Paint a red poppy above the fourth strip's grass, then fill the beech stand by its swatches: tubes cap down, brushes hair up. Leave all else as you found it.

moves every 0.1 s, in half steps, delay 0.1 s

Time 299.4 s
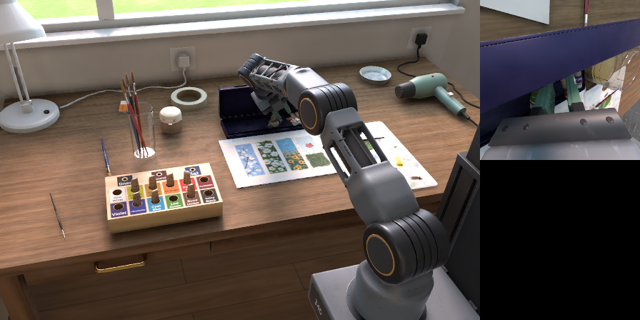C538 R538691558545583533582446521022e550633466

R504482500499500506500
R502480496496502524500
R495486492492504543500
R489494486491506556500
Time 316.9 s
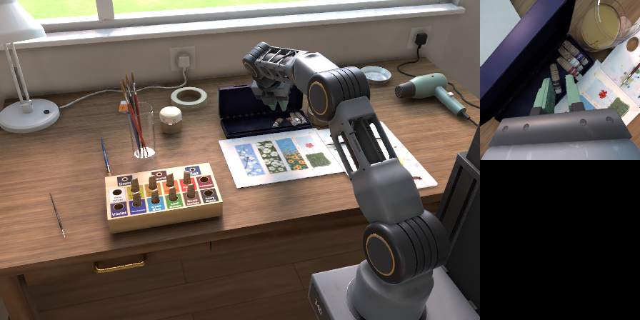C538 R536684554534587535589481459022e553622461

hold
R497500499502500499500
hold
hold
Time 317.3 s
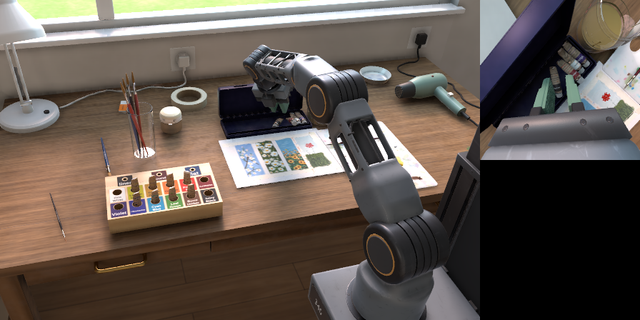C538 R536685554535587536589481459022e553623461

R501510502494500509506
R499522503487500520500
R500538507480498532500
R498548508475496538500
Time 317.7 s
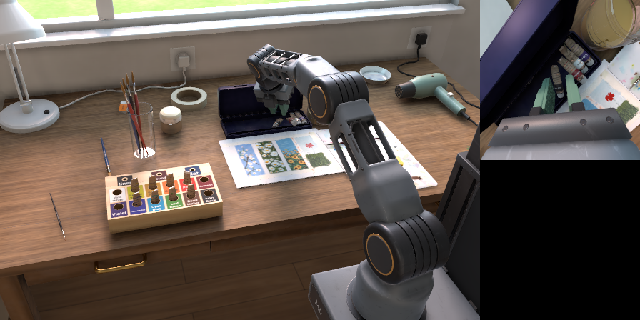C538 R536689555523593529591489460028e555625464

R497548507479496530500
R498538504488498518500
R498526501495498508500
R500516500499500503483
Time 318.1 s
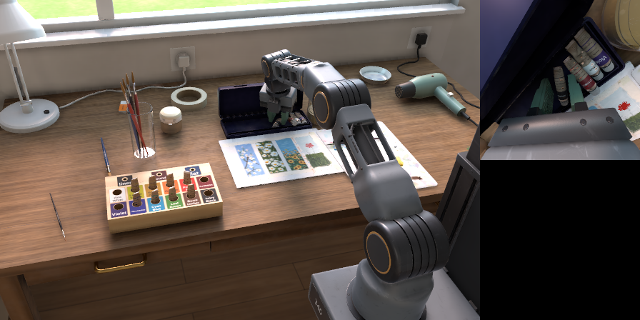C538 R536697556508598519593499463028e558631468

hold
R502506499500500500500
hold
R500502500
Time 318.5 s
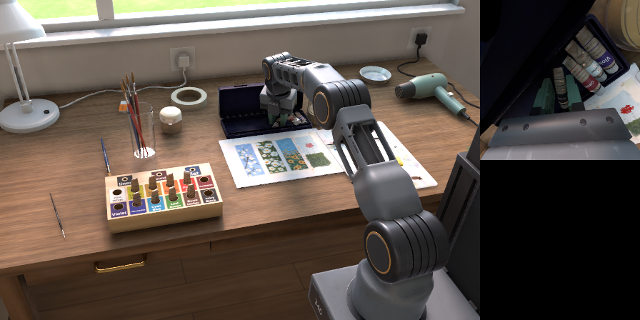C538 R536698556508598519593500463018e558631468

hold
hold
R500500500500500500493
R500500500500500500504
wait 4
R500488500500500500490
R500474496
R495462477500494500500
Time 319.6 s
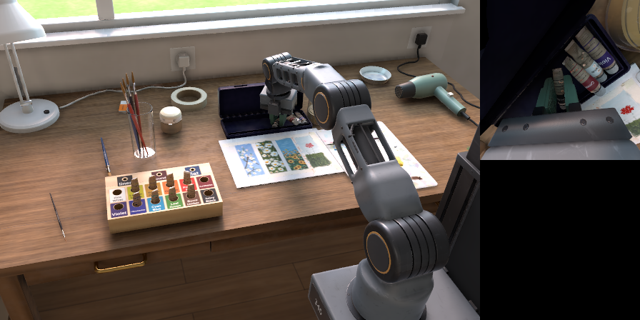C538 R536697556508598519593500463017e558630467

R488458453500488500500
R480462418500482500500
R474474390500476500500
R472486375500472500500
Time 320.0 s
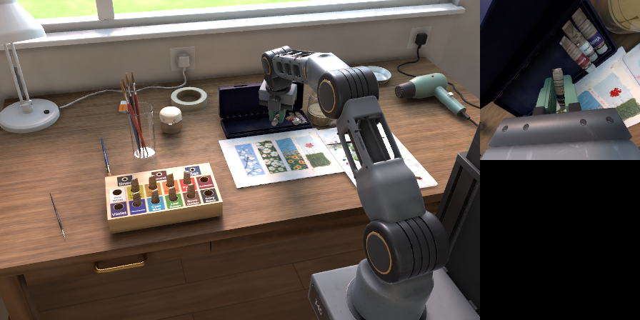C538 R533689543506598520596500472016e558612455

R472494375497472499500
R471500374497472499500
R471504374498472501500
R471508374500472500500
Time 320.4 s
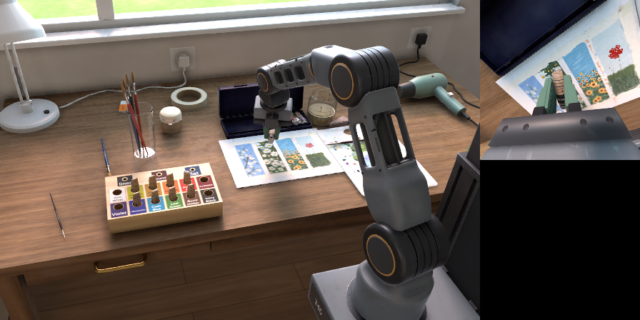C538 R526688517502598521600500493016e560598438

R472510375497472499500
R470516376497472499500
R471524378498472501500
R475532392500476500500
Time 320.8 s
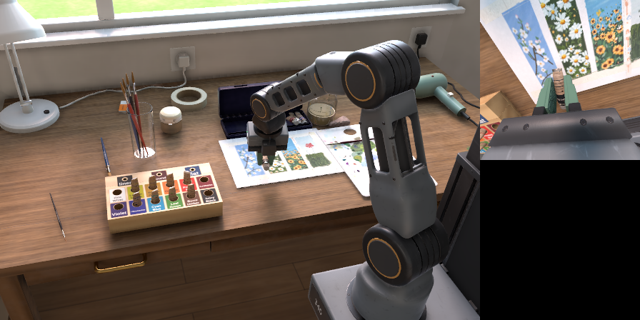C538 R520691491498598521599499513016e562591424

R480534410500480500500
R489532443498488501500
R496526472498494501511
R501516490
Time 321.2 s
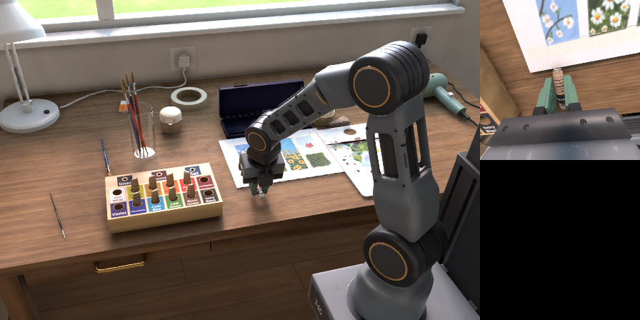C538 R517698475495598521597500525016e561590420

hold
hold
R498500501497502499500
R501500497484502494500
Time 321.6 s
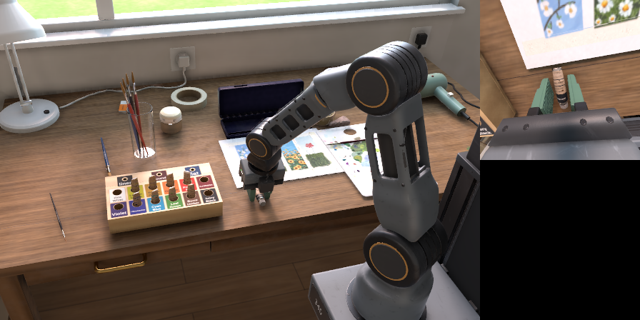C538 R517699474495598520597500525027e561591420

R501500494467500490500
R501498494449500488500
R501494494438500485500
R501492497433500484500
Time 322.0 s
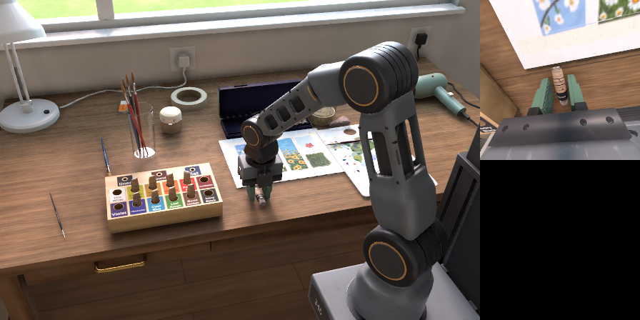C538 R517699473502600493597499525027e557595429

R499492498431500482500
R498492501431500482500
R498492504433500481500
R499492506436500482500
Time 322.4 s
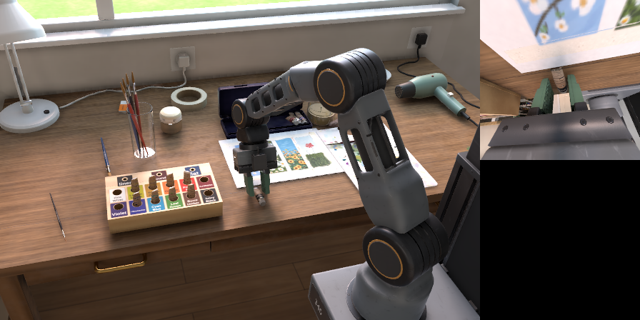C538 R517697473514584447597500525027e549608445

R499494506440500484500
R500498504454500487500
R501500502470500491500
R500500500485500495500
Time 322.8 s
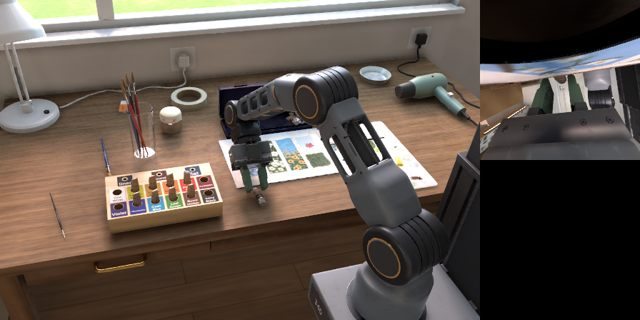C538 R517696474521557420597500525027e544621455

hold
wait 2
R500500500500500500473
hold
hold
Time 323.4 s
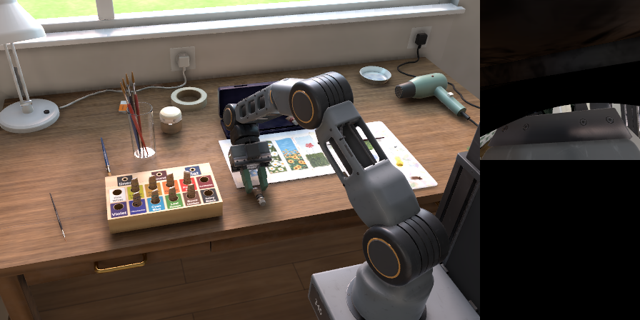C538 R517696474522553418597500525027e544622456

hold
hold
hold
R502494499504500500500
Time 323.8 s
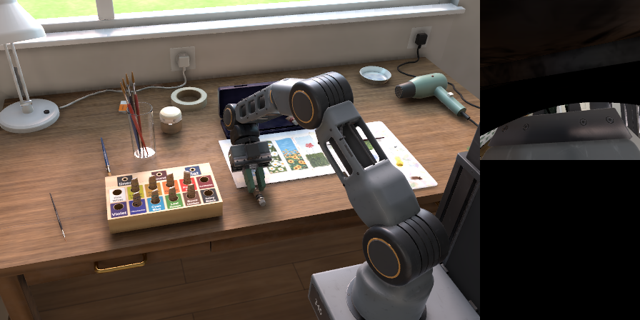C538 R517696474522553418597500525015e544622456

R502486499511500502500
R498472497523500506500
R494460494535500510500
R482452490548500512500
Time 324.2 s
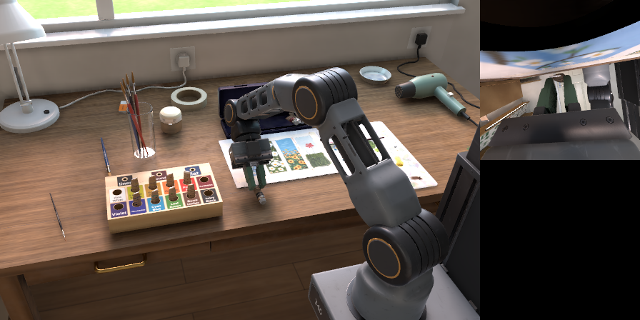C538 R517692474520563425597500525015e547613450

R468454487556500514500
R458458482560500516500
R453462478563500516500
R452466477566500517500
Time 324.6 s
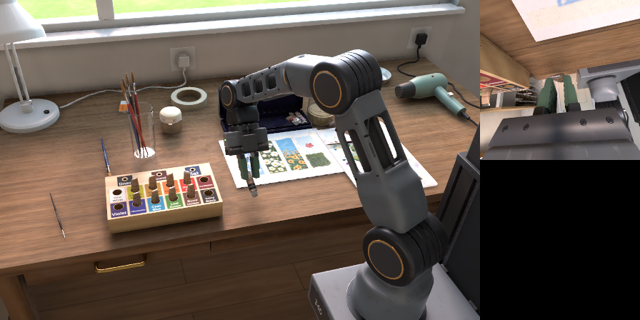C538 R510682471512589456597499525015e553598432

R450468475564500518500
R453470475563500516500
R452472474563500516500
R452474474565498515500
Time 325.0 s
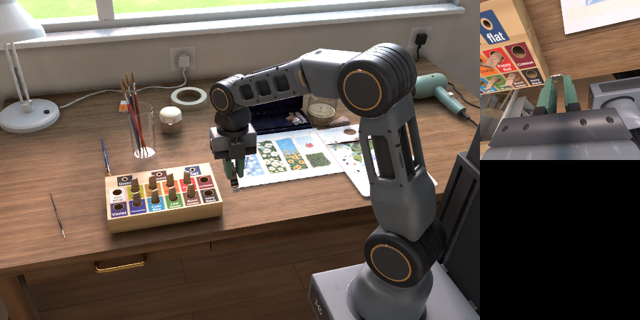C538 R500676465500600502597499524015e560589415

R451476472565498515500
R457488473557500515500
R467504478545500514500
R478516488528500510500
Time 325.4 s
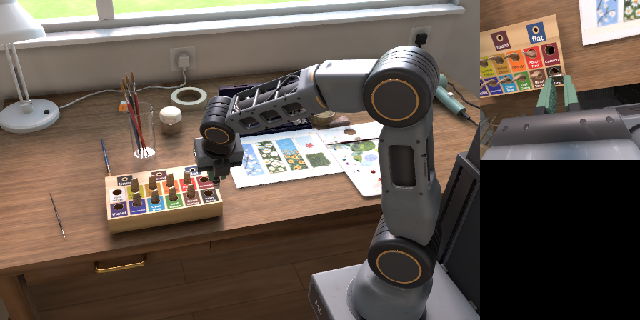C538 R490672459490589544597499525015e563588407

R491522497512500504500
R497520499
hold
R502502499
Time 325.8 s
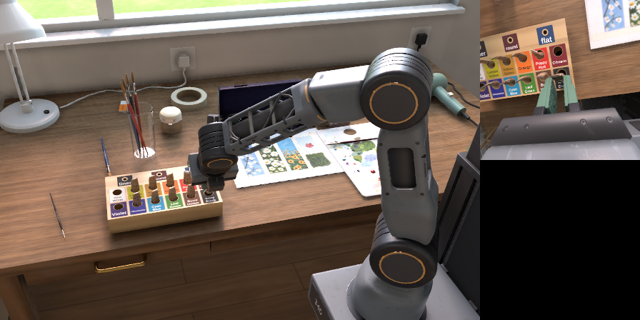C538 R488676458487585551597500525015e561588407

hold
hold
R499504506
R499508510
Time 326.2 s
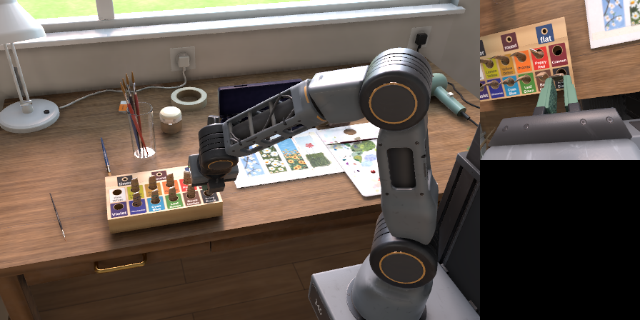C538 R488676458487585551597500525015e561588407

R500510514
R500508514
R499508510
R499510503
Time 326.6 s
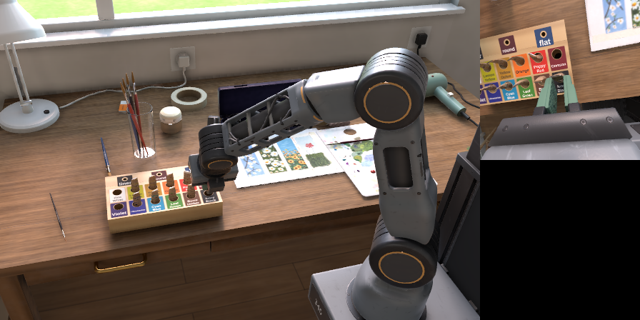C538 R488678461487585551597500525015e559589409

R499516498
R500520496
R501520497
R502518499
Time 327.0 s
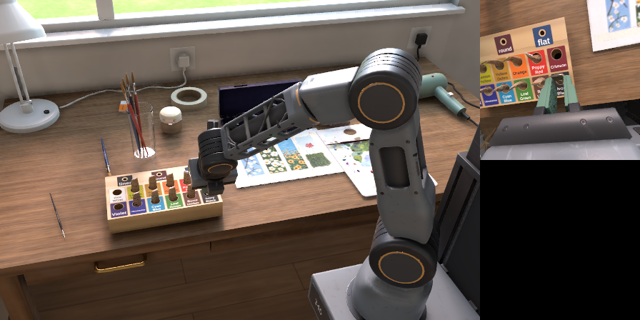C538 R488681461487585552597500524015e557589409

R500518500
R500514500
R500508500
hold
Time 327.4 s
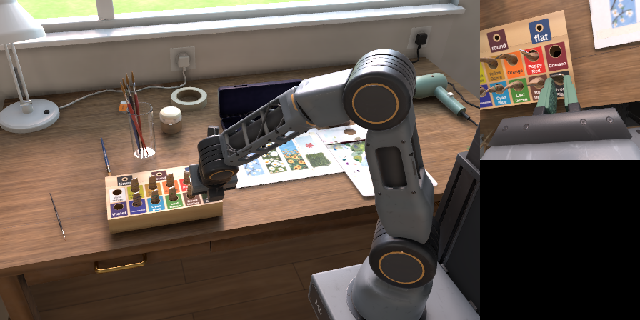C538 R488685461487585551597500525015e556590410

hold
R500500500500500500510
hold
hold
hold
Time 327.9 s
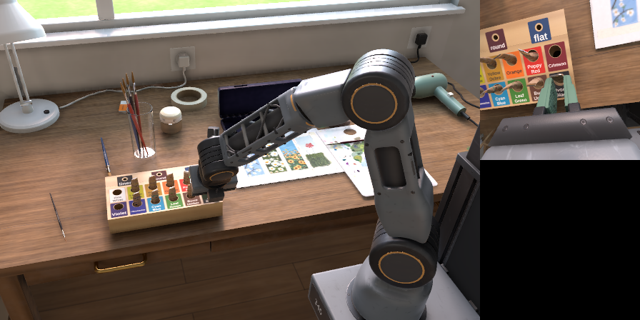C538 R488685461487585551597500525020e556590410

hold
hold
R500490500
R500472500
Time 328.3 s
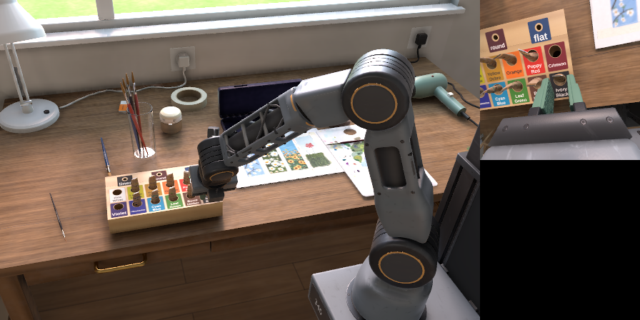C538 R488685461487585551597500525025e556590410

R508452512
R519442533496500498500
R536446560494500494497
R550460584493500493500
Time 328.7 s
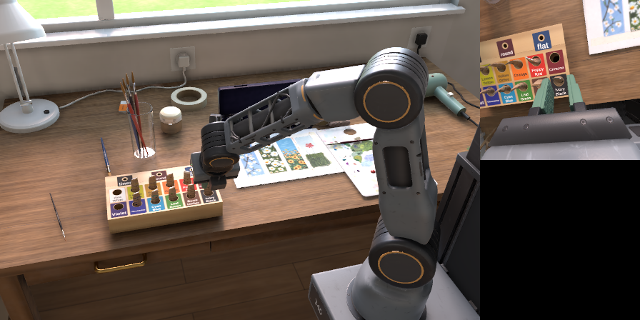C538 R491675465488586550597499525025e563588409

R560472600492500491500
R564480606492502491500
R564490606492502491500
R564500606492500491500
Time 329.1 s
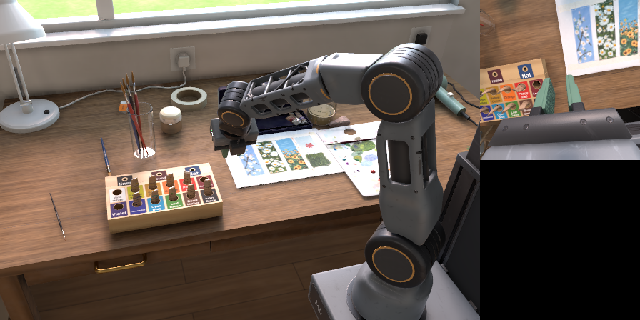C538 R503669486494589545597495524022e564589415

R565506608492500491500
R565510608492502491500
R565512608492502491500
R565514608492502491500
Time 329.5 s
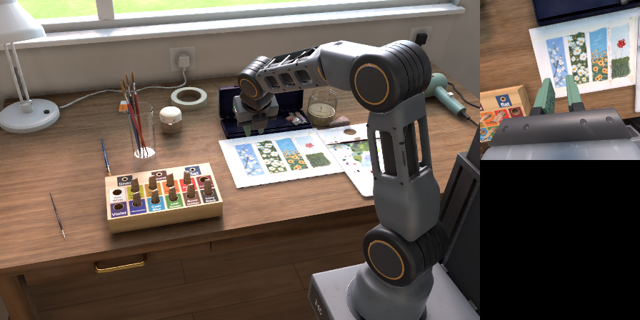C538 R517670509499592538597491524022e562593427

R566518610492502491500
R562522607492502491500
R561528606492500491500
R562536603492500491500
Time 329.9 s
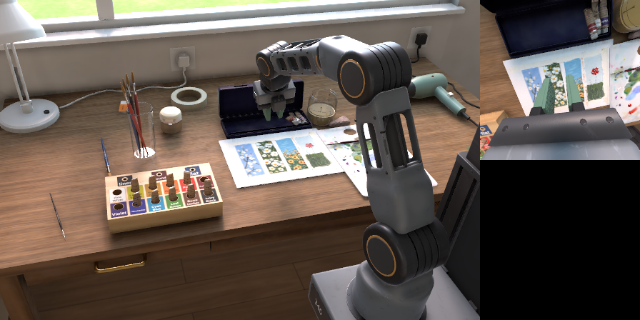C538 R531674531505595532596486524022e561602444

R561544601492502491500
R557548596493502493500
R548544581496502493500
R534532557497502495500
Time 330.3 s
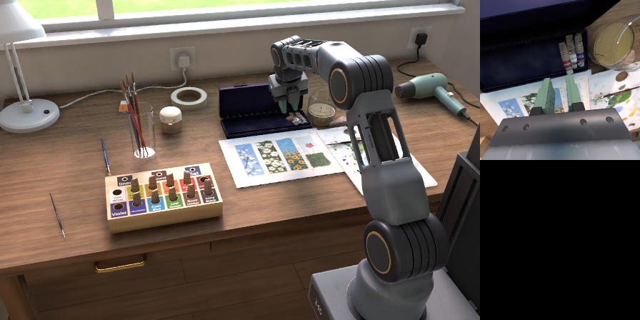C538 R544683552511596526595483525022e562618461

R515518531
R506508513501500497500
hold
hold
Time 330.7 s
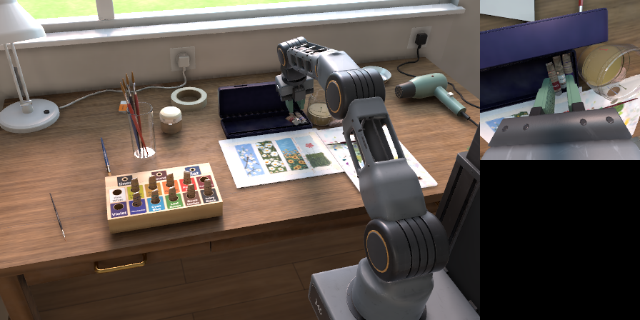C538 R547686558513596525595481524022e562623465

hold
hold
R496510500501498494500
R491520501502496489500
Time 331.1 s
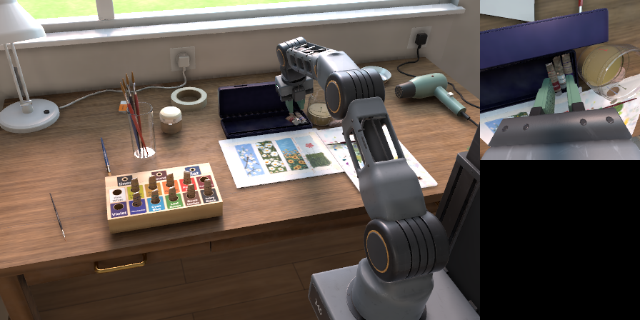C538 R547687558514596525595479525022e562623465

R487528501505496485500
R487530499505494482500
R492530498504496488500
R497524499
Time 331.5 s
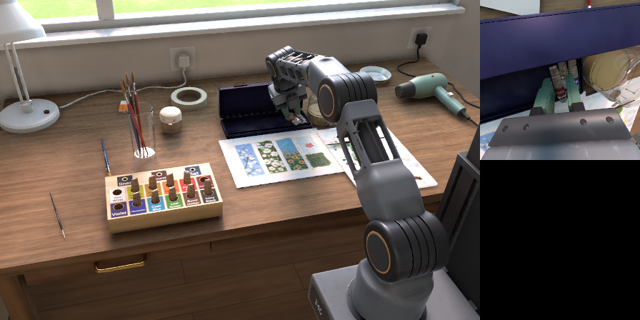C538 R544693558523593529591469527022e558626465

R500516500
hold
R500502500
R500500500500500500492
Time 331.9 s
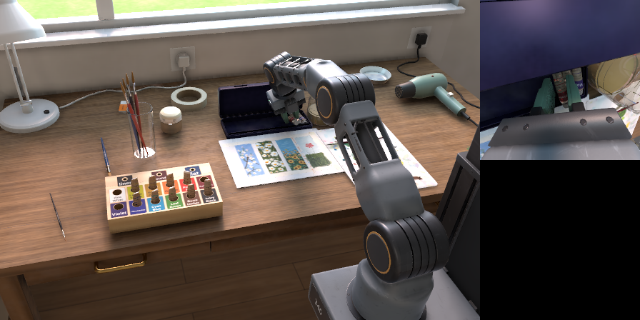C538 R544695558523593529591469527022e558627466

hold
hold
hold
hold
R494498499
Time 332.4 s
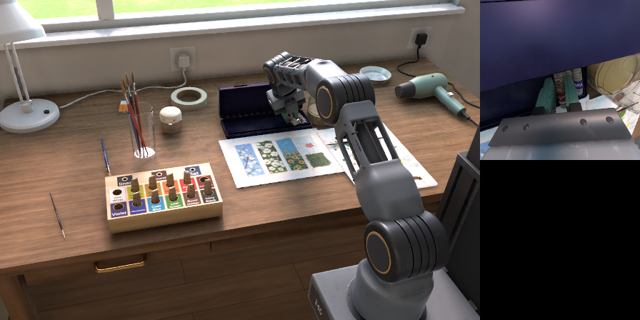C538 R544695558524593529591469527017e558627466

R489496498500500500497
R480496494500500500497
R477498494500500500510
R483500496
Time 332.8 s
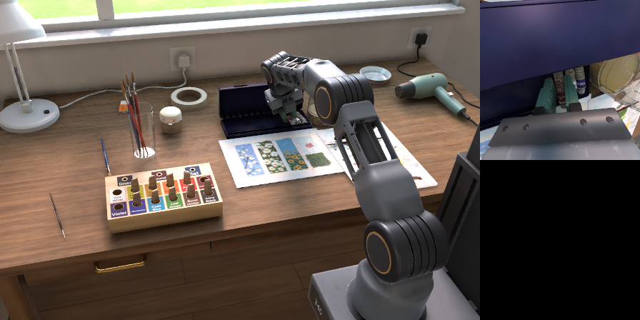C538 R541694557523593529591469527017e557627465

R494500499
hold
R500500500499500503500
R499502503495500515500
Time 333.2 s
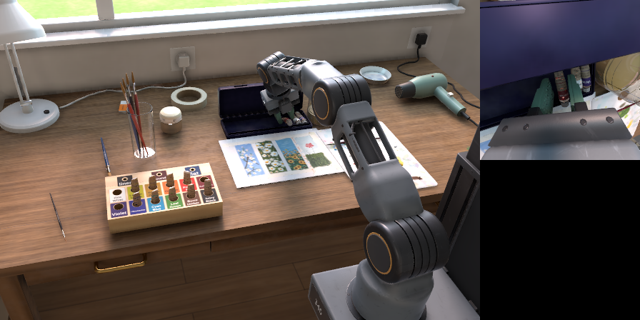C538 R540694557523593529591469527027e556627465

R498504504492500529500
R499504503490500535500
R500504500490500533500
R501504502492500524500
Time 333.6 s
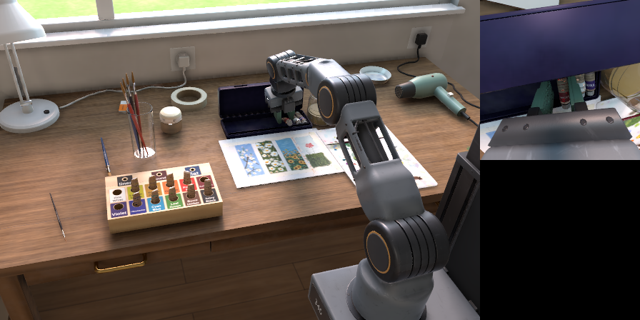C538 R540695557504597523595489528027e561627467

R501506502495500515500
R500504500498500508500
hold
hold
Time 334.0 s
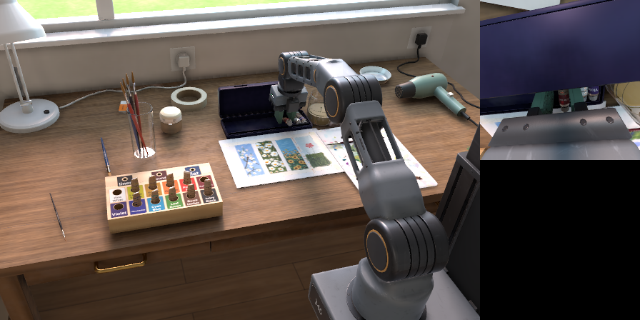C538 R540696557495598520596499528027e563627467

R500500500500500500484
hold
hold
hold
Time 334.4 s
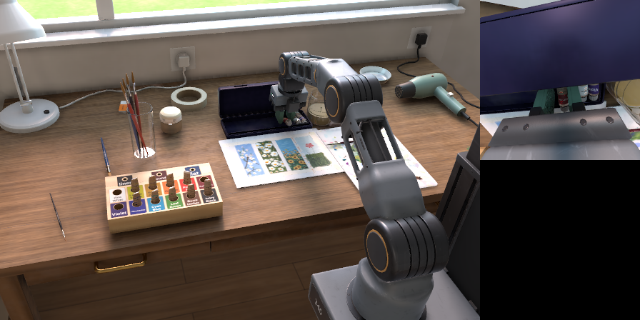C538 R540696557495598520596499528018e563627467

hold
hold
R500500500500500500493
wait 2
R500490500
R499478498
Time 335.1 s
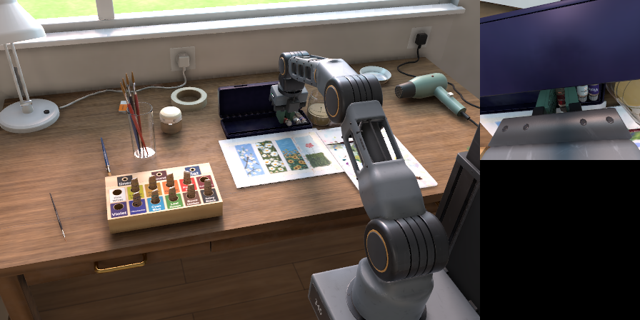C538 R540696557495598520596499528017e563627467

R495466484
R491462463
R481464434
R472474406500502500500
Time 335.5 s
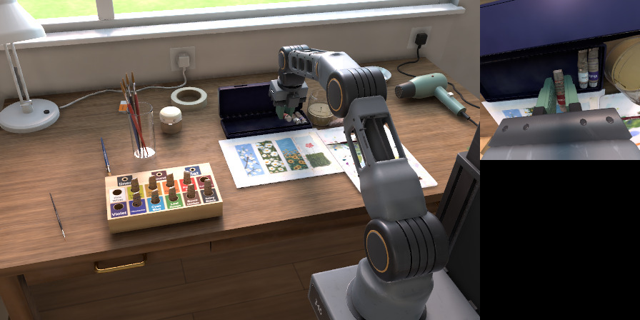C538 R538688550494598521596499528017e563617461

R469486389
R469492386500502500500
R469500386
R469504386500502500500
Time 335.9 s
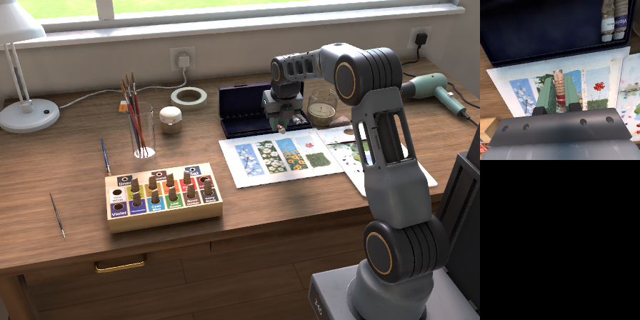C538 R531687527495597522596499527017e562602445

R469506386
R469508386500502500500
R468512387
R468514387501500502500
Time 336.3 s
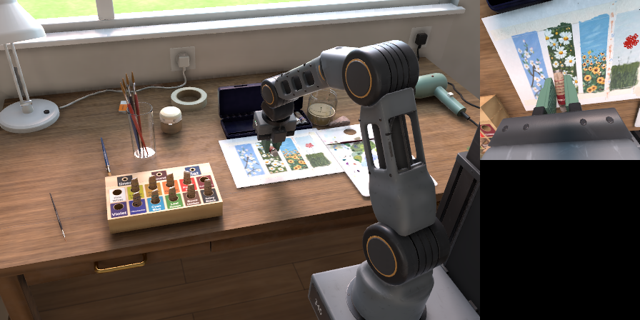C538 R524688503495597523597499526017e563594430

R469520389
R471526393500502500500
R475532406500502500500
R481532427
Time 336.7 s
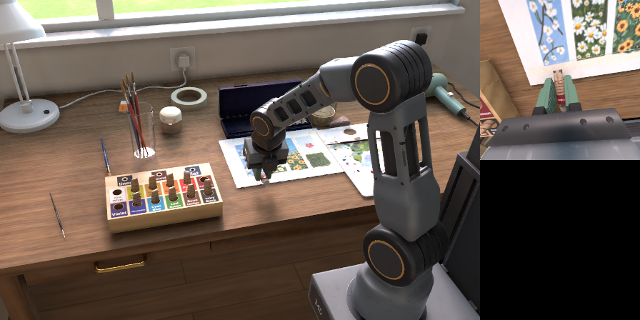C538 R518694481495597524597499525017e563590420

R490530454
R498524478500500500510
R500514493
hold
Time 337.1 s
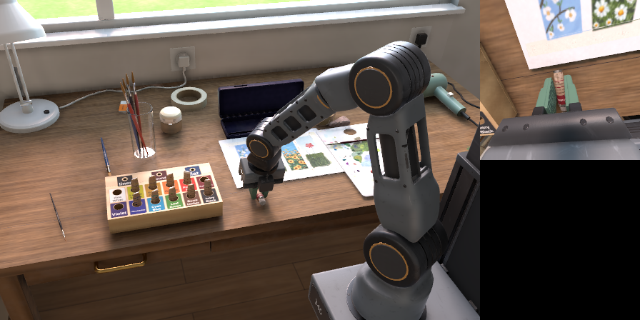C538 R517698474494597524597499525017e562590419

hold
hold
hold
R500500500497500499500
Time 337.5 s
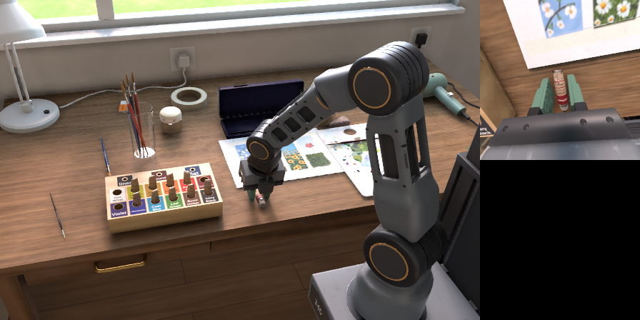C538 R517699474494597524597500525027e562590419

R501502497485500495500
R502502496468500492500
R501500494451500487500
R501496494437500484500
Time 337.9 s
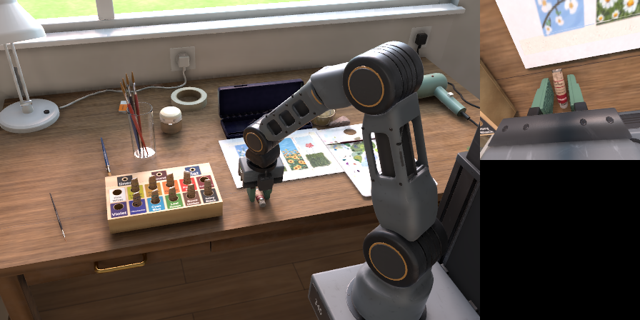C538 R518699473500600503597499525027e559592424

R498492497430500483500
R499490498430502483500
R498490501430502481500
R499492503430500481500
